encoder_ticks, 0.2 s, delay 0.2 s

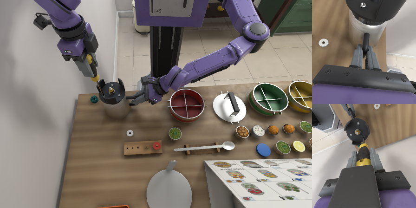R joints 153 12 12 78 11 -93 -47, 554 -257 287, 0 0 -100, 99 -10 0, 33. L joints 82 18 84 83 99 40 -45, 526 -143 61, 7 -77 -64, -100 -9 0, 14. Torso joints 702. Base. Camera 896 -50 674, -50 -1 -87, -3 100 1
3792,2188,2186,2935,2175,992,1511,33,2979,2248,3001,2988,3174,2506,1540,14,702,0,0,2048

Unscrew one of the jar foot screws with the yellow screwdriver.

3746,2314,2350,2934,2023,925,971,0,2979,2248,3002,2987,3175,2507,1537,0,702,0,0,2048
